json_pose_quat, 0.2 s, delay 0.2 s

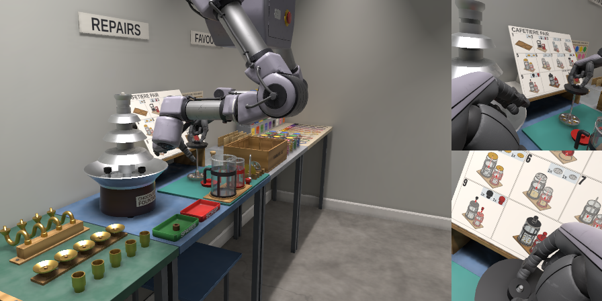R 379 -325 186, -5 30 -95, 100 9 -3, 10, tips 16 30 124, 22 64 125, 5 45 65, -12 42 58, -28 39 52. L 200 82 241, -6 -73 -68, -92 31 -25, 96, tips 15 11 123, 26 -103 125, 5 -104 125, -16 -104 122, -40 -101 104. Base. Camera -425 1047 513, 42 -88 -23, -90 -44 1
{"right": {"position": [0.379, -0.325, 0.186], "rotation": [0.123, -0.669, -0.727, -0.095], "gripper": 0.010, "thumb": [0.016, 0.030, 0.124], "index": [0.022, 0.064, 0.125], "middle": [0.005, 0.045, 0.065], "ring": [-0.012, 0.042, 0.058], "little": [-0.028, 0.039, 0.052]}, "left": {"position": [0.200, 0.082, 0.241], "rotation": [0.243, 0.493, -0.772, 0.319], "gripper": 0.096, "thumb": [0.015, 0.011, 0.123], "index": [0.026, -0.103, 0.125], "middle": [0.005, -0.104, 0.125], "ring": [-0.016, -0.104, 0.122], "little": [-0.040, -0.101, 0.104]}, "base": [0.000, 0.000, 0.000]}

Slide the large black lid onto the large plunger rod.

{"right": {"position": [0.379, -0.325, 0.153], "gripper": 0.000, "thumb": [0.018, 0.036, 0.123], "index": [0.021, 0.058, 0.123], "little": [-0.028, 0.040, 0.052]}, "left": {"thumb": [0.015, 0.011, 0.124], "index": [0.026, -0.104, 0.125], "little": [-0.039, -0.102, 0.104]}}
